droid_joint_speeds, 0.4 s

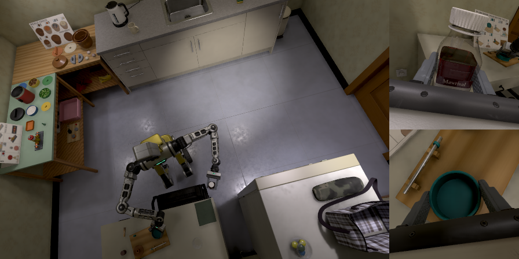R joints 98 39 -108 94 53 -93 -68, 559 -297 41, 41 -58 -71, -81 -58 0, 82. L joints -17 73 12 121 -32 14 -75, 470 265 148, 77 -64 0, -64 -77 0, 55. Torso joints 221. Base. Camera 632 279 1795, -37 5 -93, 46 88 -13

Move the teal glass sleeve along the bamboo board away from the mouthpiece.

[0.00, 0.00, 0.00, 0.00, 0.00, 0.00, 0.00, 0.11, 0.00, 0.00, 0.00, 0.00, 0.00, 0.00, 0.00, 0.60, 0.000, 0.000, 0.000, 0.000]
